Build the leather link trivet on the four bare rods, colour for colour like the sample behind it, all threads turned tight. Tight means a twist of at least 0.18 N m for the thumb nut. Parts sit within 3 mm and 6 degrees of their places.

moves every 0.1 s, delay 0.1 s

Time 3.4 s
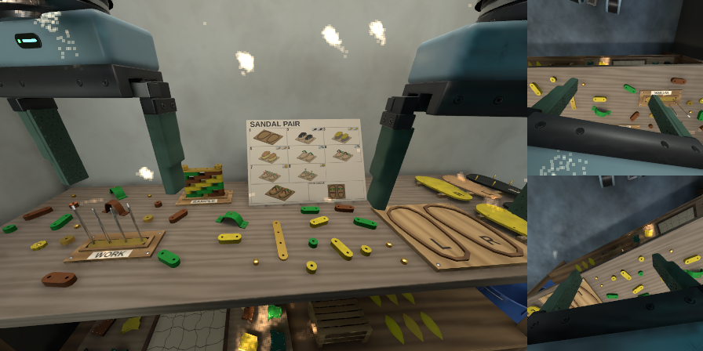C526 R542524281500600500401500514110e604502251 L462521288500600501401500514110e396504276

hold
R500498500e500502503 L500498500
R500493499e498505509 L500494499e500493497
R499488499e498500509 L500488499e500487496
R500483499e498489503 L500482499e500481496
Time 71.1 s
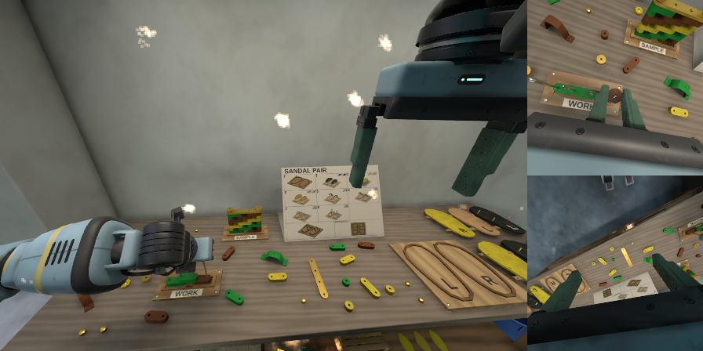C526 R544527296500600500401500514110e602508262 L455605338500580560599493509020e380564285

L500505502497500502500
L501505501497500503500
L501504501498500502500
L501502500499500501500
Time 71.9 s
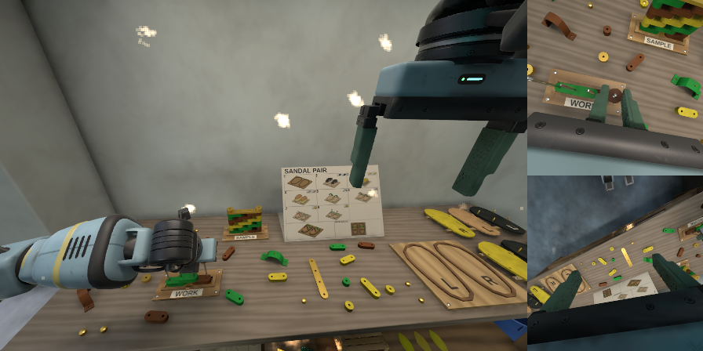C526 R544527296500600500401500514110e602508262 L455608338497583556600498509020e383564286

L500516500
L500526500
L500531500
L500530500
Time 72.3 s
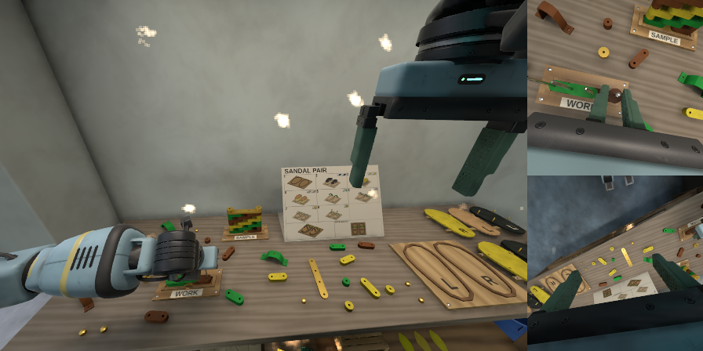C526 R544527296500600500401500514110e602508262 L455618338497583556600498509020e383569286

L500526500
L500519499499500500500e502505500
L500512499
L500506500
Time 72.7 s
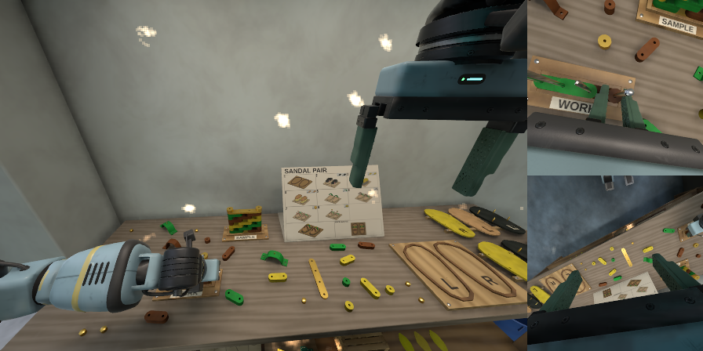C526 R544527296500600500401500514110e602508262 L455626338497583555600498509020e383572285

hold
hold
hold
L500500500500500500510
L500500500500500500508
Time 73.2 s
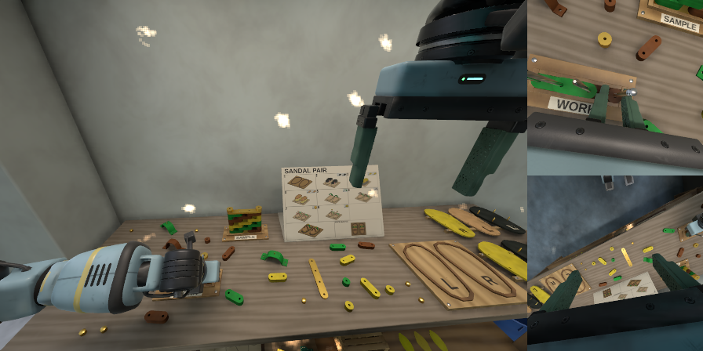C526 R544527296500600500401500514110e602508262 L455627338497583555600498509024e384572285

hold
hold
L500496500
L500487500
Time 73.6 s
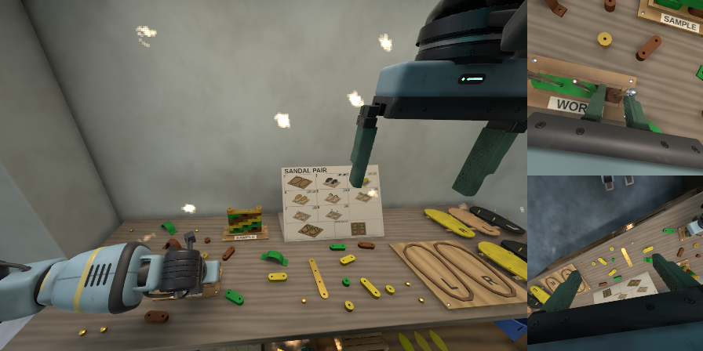C526 R544527296500600500401500514110e602508262 L455626338497583555600498509028e383572285

L500476501
L500464501
L500457500498500500500
L500455500492500500500e503475507
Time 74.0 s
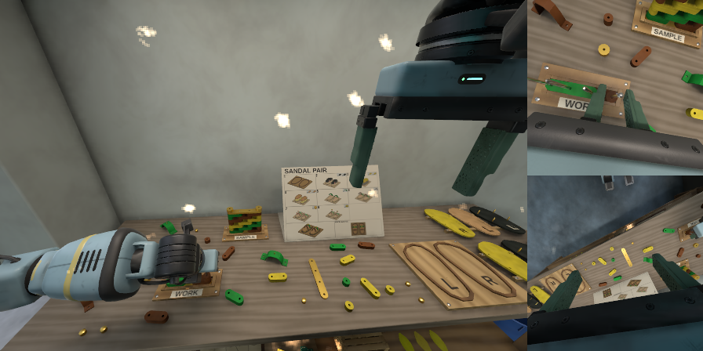C526 R544527296500600500401500514110e602508262 L455612338497584554600498509028e383566286

L500460501485499500500
L500470501478499500500
L499478501477499500500
L497477502487500500500
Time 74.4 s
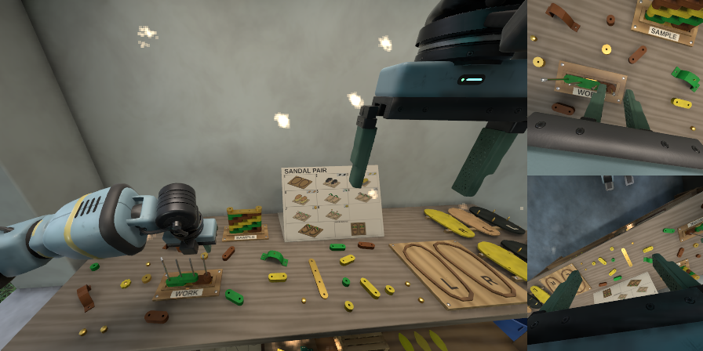C526 R544527296500600500401500514110e602508262 L455599339497594533599500510028e385559289

L493478503
L489485505
L489495505
L494499504
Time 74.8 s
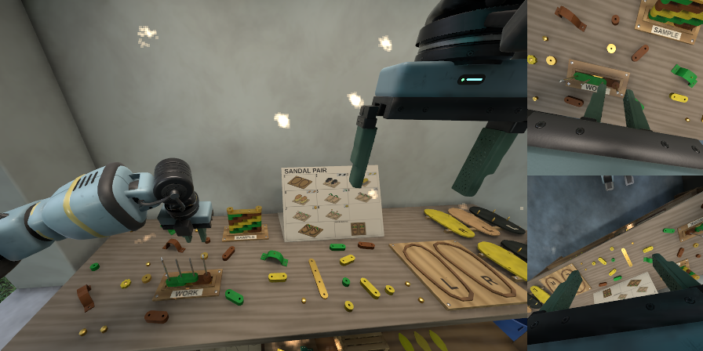C526 R544527296500600500401500514110e602508262 L452592340497596526600500510028e387555291

hold
hold
hold
hold
B500498501
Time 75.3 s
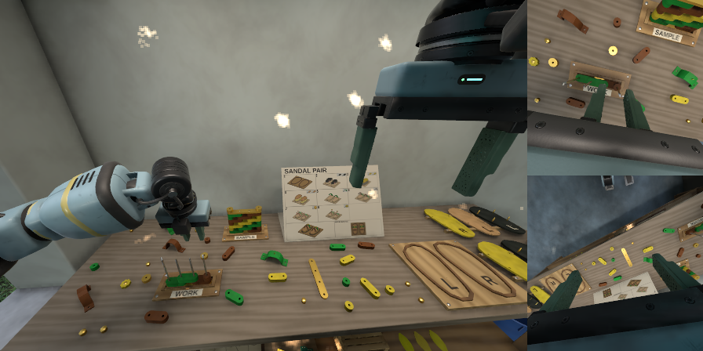C526 R544527296500600500401500514110e602508262 L451592341497596526599500510028e386555290

B501495503
B502492505
B503489506
B503486507
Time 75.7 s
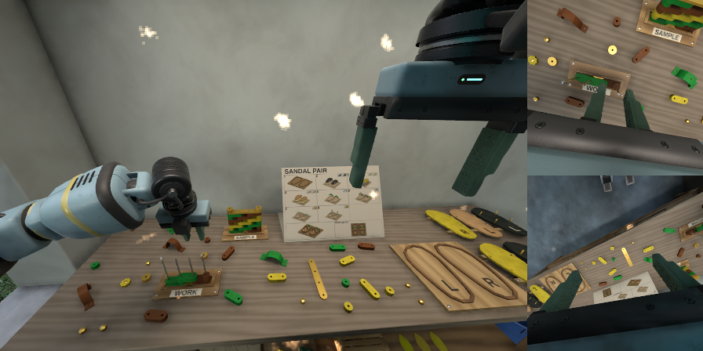C526 R544527296500600500401501514110e602508262 L451592341497596526600500510028e386555290

B503483509
B504480511
B505478512
B506476513
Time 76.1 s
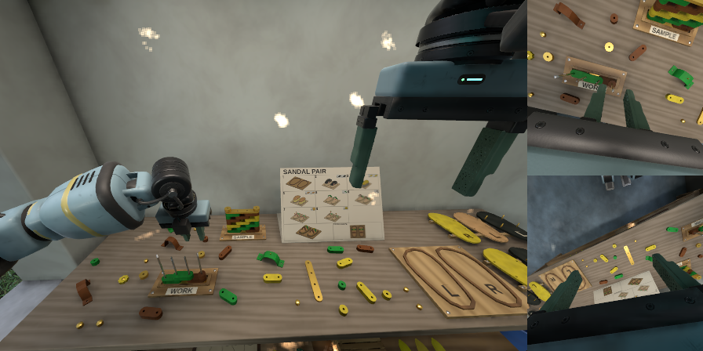C526 R544527296500600500401500514110e602508262 L451592341497596526600500510028e386555290

B506473514
B506471515
B507469517
B507468518
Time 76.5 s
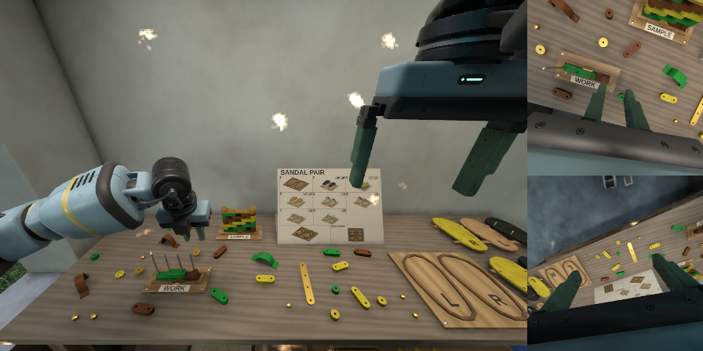C526 R544527296500600500401501514110e601508261 L451592341497596526600500510028e385555291

B508466519
B508465519
B508463520
B509462520
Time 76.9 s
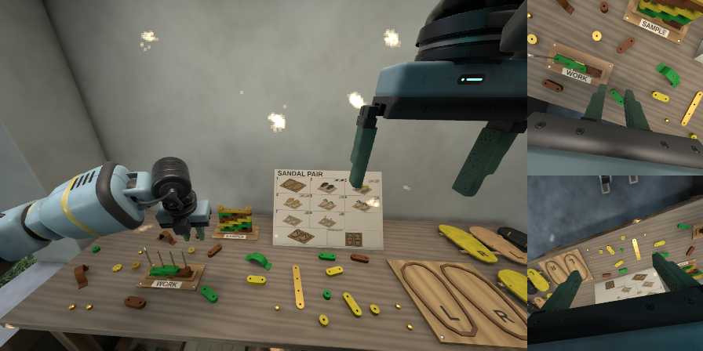C526 R544527296500600499401501514110e602508262 L451592341497596526599500510028e386555290

B509461521
B509461521
B509461522
B509461522
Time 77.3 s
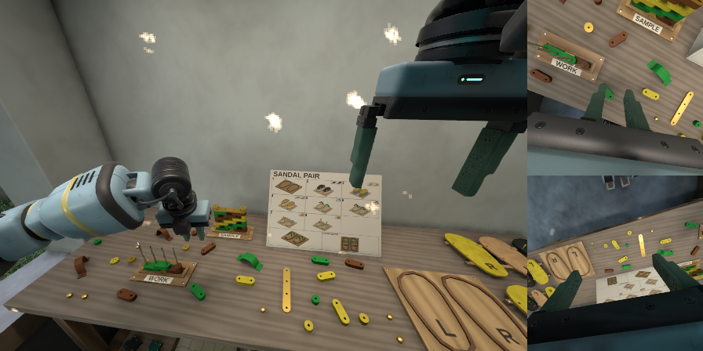C526 R544527296500600500401500514110e602508262 L451592341497596526599500510028e386555290

B509460521
B509461521
B509461521
B509462521
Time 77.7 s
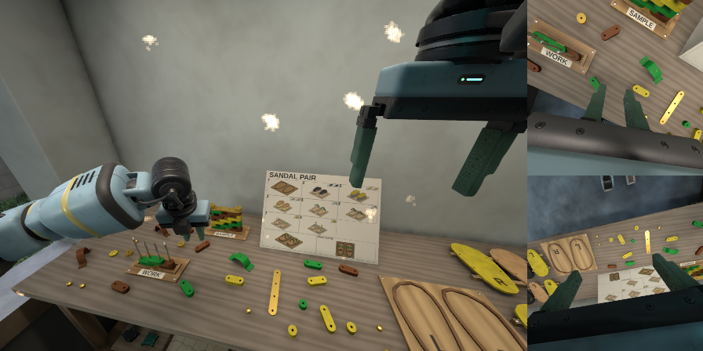C526 R544527296500600500401500514110e602508262 L451592341497596526599500510028e386555290

B508463520
B508465519
B508466518
B507467518
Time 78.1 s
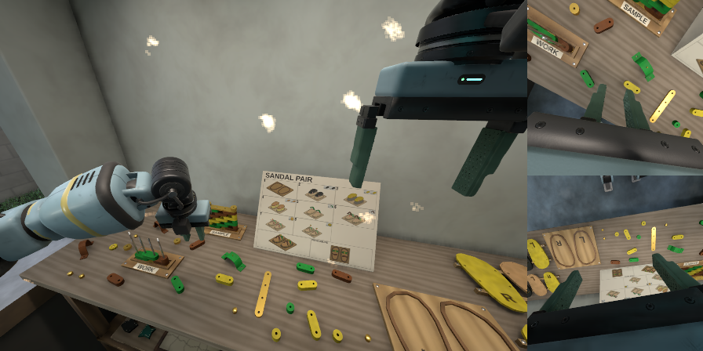C526 R544527296500600500401500514110e601508261 L451592341497596526599500510028e384555291

B507469517
B507472516
B506474514
B505475513
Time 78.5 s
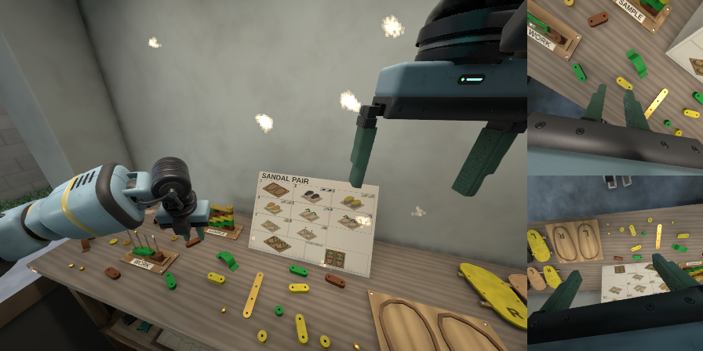C526 R544527296500600500401500514110e601508262 L451592341497596526599500510028e385555291

B505478512
B504481511
B503483509
B503486508
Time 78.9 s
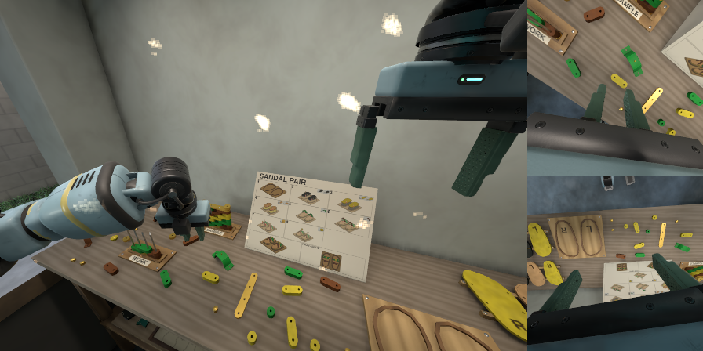C526 R544527296500600499401500514110e602508262 L451592341497596526599500510028e386555290

B503489506
B502492504
B501494503
hold
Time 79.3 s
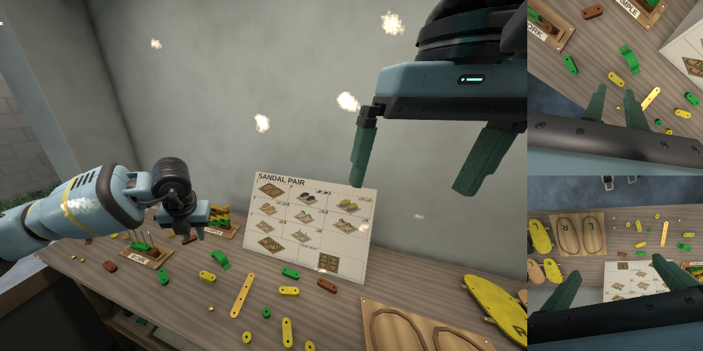C526 R544527296500600499401500514110e602508262 L451592341497596526599500510028e386555290

hold
hold
hold
hold
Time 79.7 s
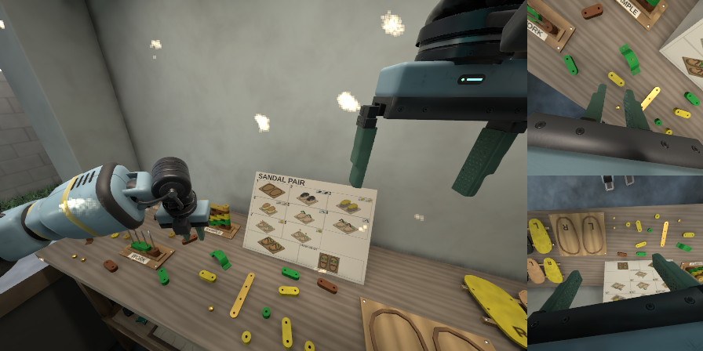C526 R544527296500600500401500514110e602508262 L451592341497596526599500510028e386555290

hold
L509503494500502500512
L518506487501505500500
L529509480501509500500
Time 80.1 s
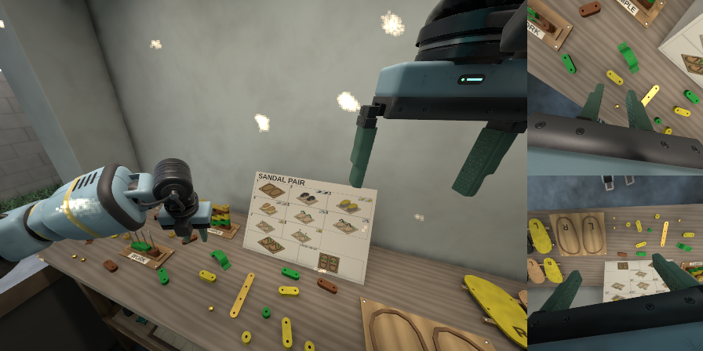C526 R544527296500600500401500514110e602508262 L455593338498596527600500507040e387556291

L538512474502512500500
L546515468503516500500
L550515465503519499500
L552515465503522499500e529508514
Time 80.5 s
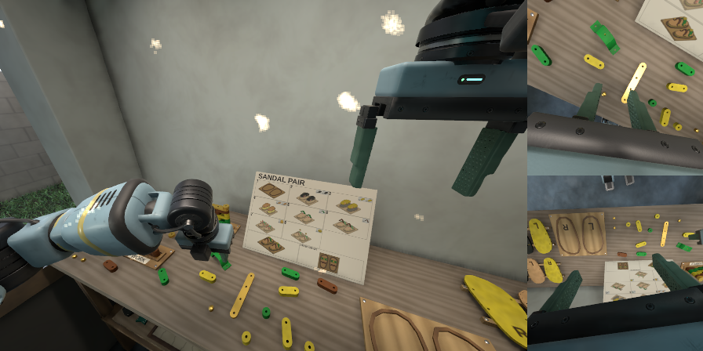C526 R544527296500600499401500514110e602508262 L474599325505595531599500484040e396560296

L552516465503523499500e532508514
L551516465502522499500e535510513
L551516464502522498500e537511512
L551516465503521498500
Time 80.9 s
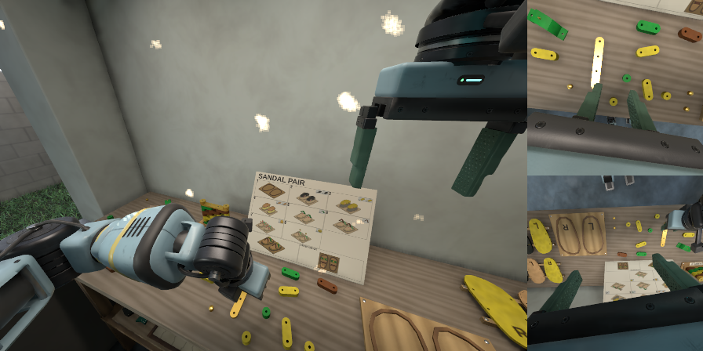C526 R544527296500600500401500514110e602508262 L496606310517594531588500452040e411564302

L550517465502519498500
L546517469501516498500
L540520475501512498500
L531523483501507499500
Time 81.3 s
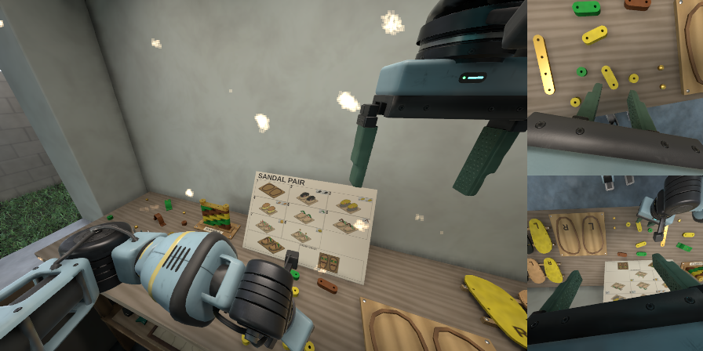C526 R544526296500600500401500514110e602508262 L515612298525592529575500434040e425568305

L523523490501503499500
L514520496500501499500
L507516500
L503509501
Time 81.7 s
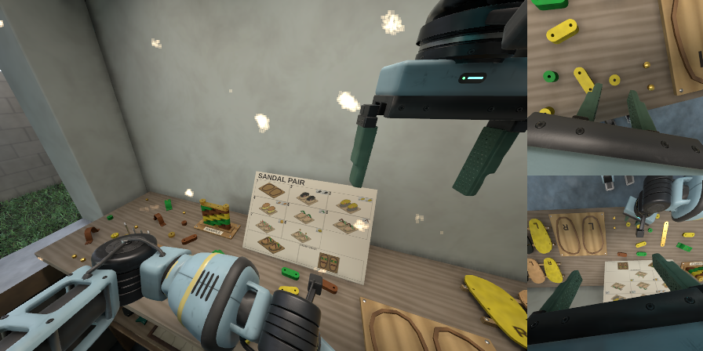C526 R544526296500600500401500514110e602508262 L524621294527592528572500430040e435574304

L500503500
hold
hold
L502508503e501499500
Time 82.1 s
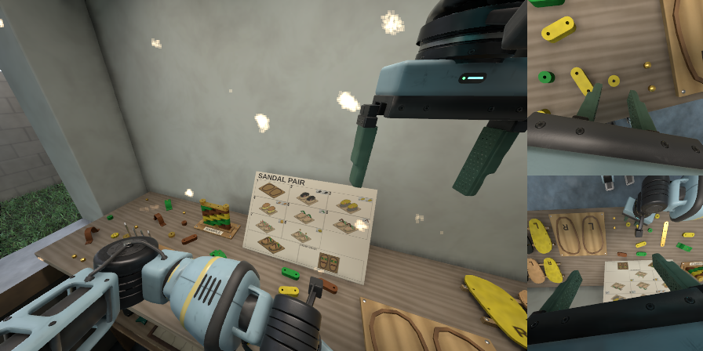C526 R544526296500600500401500514110e602508262 L524623295527592528572500430040e435576303

L504516507e502503498
L506520508
L506521507
L505518505
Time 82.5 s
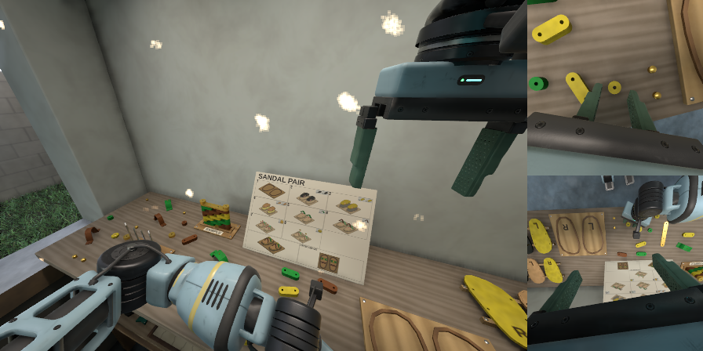C526 R544527296500600500401500514110e602508262 L526631298527592528572500430040e436579302

L504512504
L502506502
hold
hold
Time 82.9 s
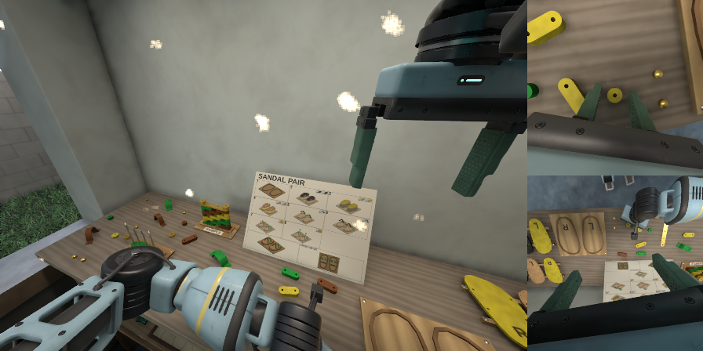C526 R544527296500600500401500514110e602508262 L527635299527592528572500430040e437581302

hold
L500499500500500500460
hold
hold
hold
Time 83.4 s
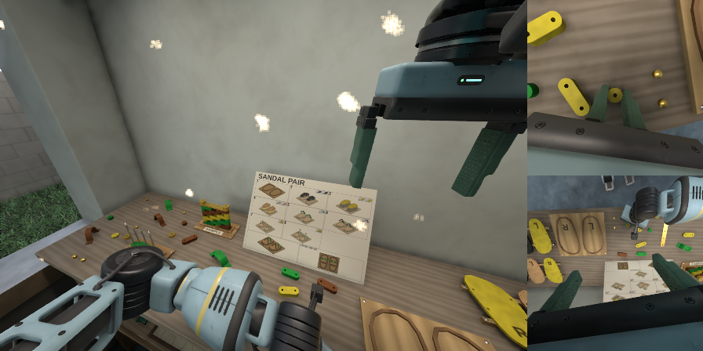C526 R544527296500600500401500514110e602508262 L527634299527592528572500430021e437581302

hold
hold
L500495500
L500485500
L496475502
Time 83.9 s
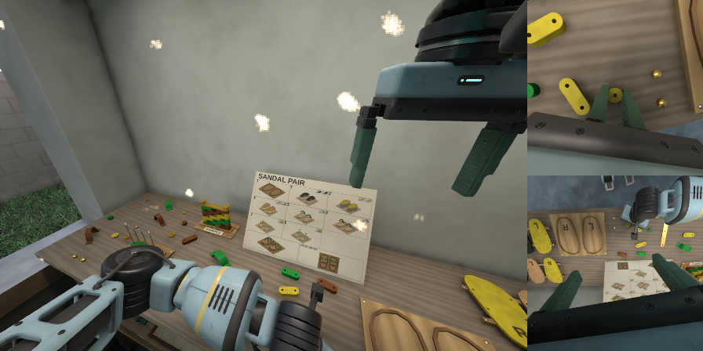C526 R544527296500600499401500514110e602508262 L527631299528592528572500430021e437579302

L489467505500499501500
L476468511500498501500
L459477518500497501500e459482503
L448486523499496501500e446485498
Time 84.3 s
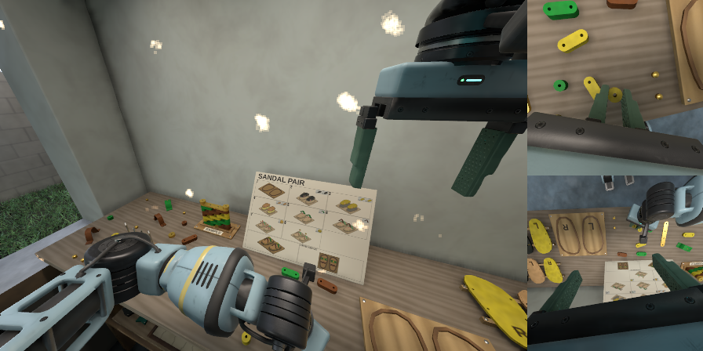C526 R544527296500600500401500514110e602508262 L516619303526592529574501432021e426572304

L446489525499496501500e444488492
L446490525500495501500e444488488
L446490524500495501500e446488484
L445490524500495501500e448488480
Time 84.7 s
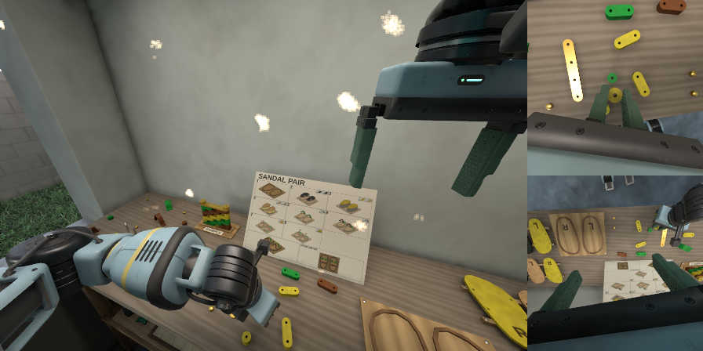C526 R544527296500600499401500514110e602508262 L493614314523593530578501437021e403566299

L445490525500495501500e452488477
L445490525500495501500e455489474
L446490524500494501500e460489473
L446490524500494501500e464489472
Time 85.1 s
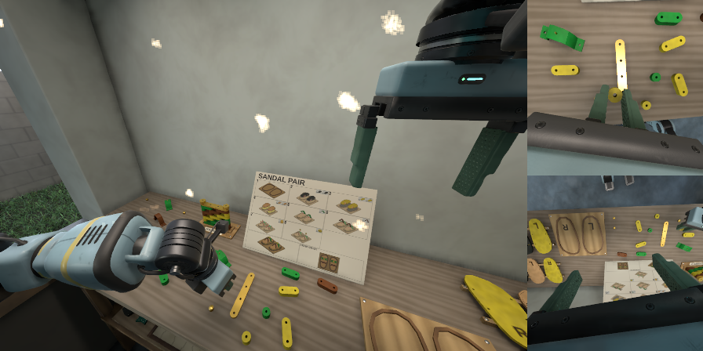C526 R544527296500600500401500514110e602508262 L469610324519593532583502444021e383561287

L446490525499494501500e467490472
L445490525499494501500
L446491524500494502500
L446490525500495501500
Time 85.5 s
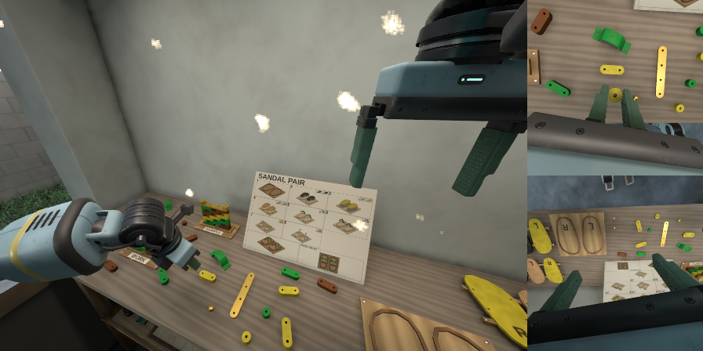C526 R544527296500600500401500514110e602508262 L445606334515593533587503451021e371558275

L446490525500495501500
L446490525500494501500
L446490524500494501500
L446490524500495501500e492493488
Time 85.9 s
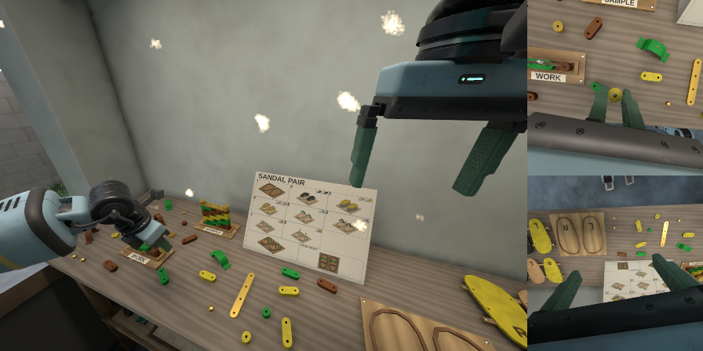C526 R544527296500600500401500514110e602508262 L424602344512593533590504458021e366556269

L446490525500496501500e496493494
L446490525500496501500
L446491524500495501500
L449494523500496501500
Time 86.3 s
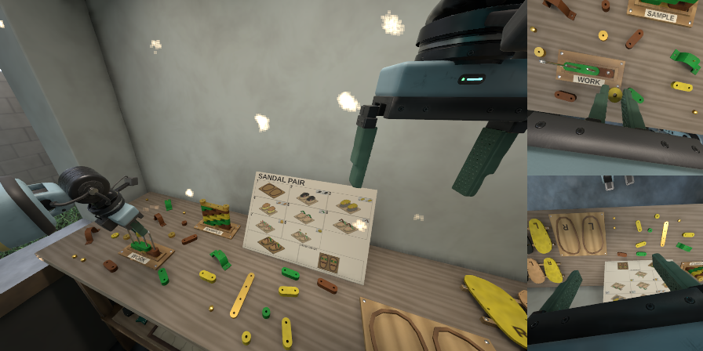C526 R544527296500600500401500514110e602508262 L397597355509594534593504464021e364554265

L454497521500497501500
L461502518500498501500
L469505515
L476506512
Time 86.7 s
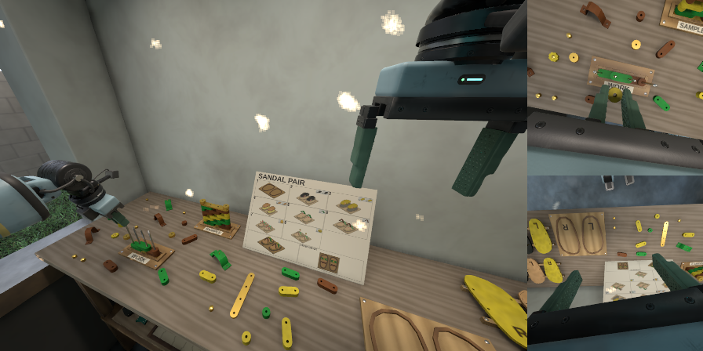C526 R544527296500600500401500514110e602508262 L379597363507594534594505467021e365554268

L483505508
L490504505
L496502502
hold
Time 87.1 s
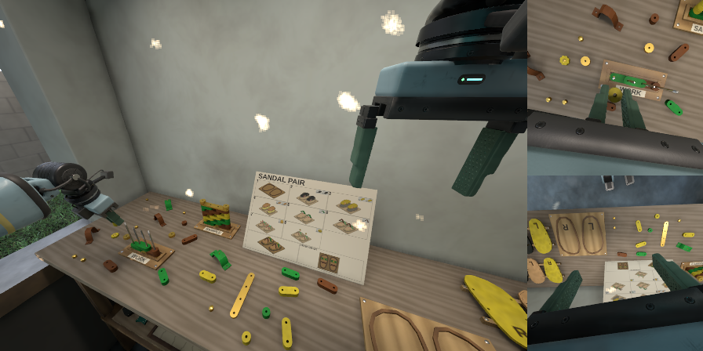C526 R544527296500600500401500514110e602508262 L374599365507594534594505467021e366555269

hold
L500500501
L500501503
L501501505
L501501506
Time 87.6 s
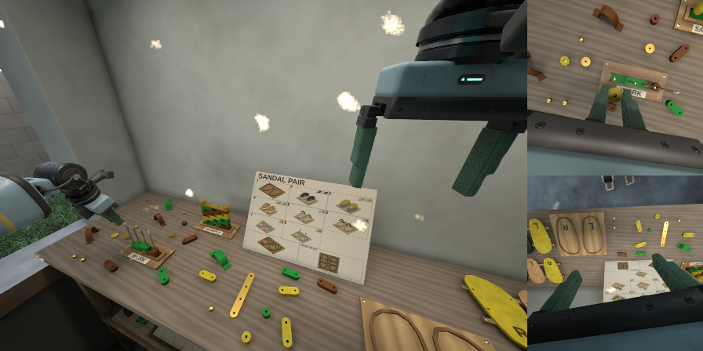C526 R544527296500600500401500514110e602508262 L374599366507594534594505467021e367555271

L501501506
L501502506
L501502506
L501502505
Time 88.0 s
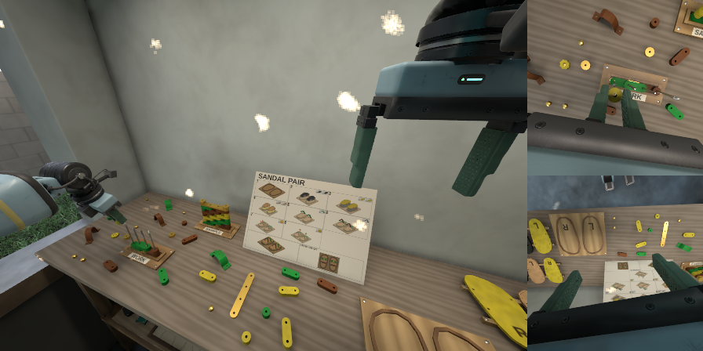C526 R544527296500600500401500514110e602508262 L374600368507594534594505467021e369555273

L501502505501500500500
L501502505
L500503504
L500503503
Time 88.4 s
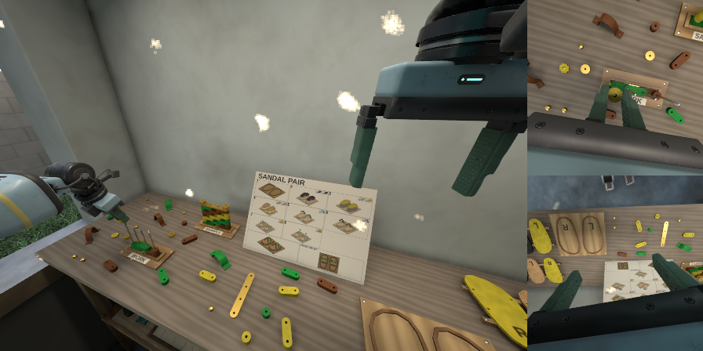C526 R544527296500600500401500514110e602508262 L375601371507594535594505467021e370556275

L500503501
L500504500
L500504500
L500504500
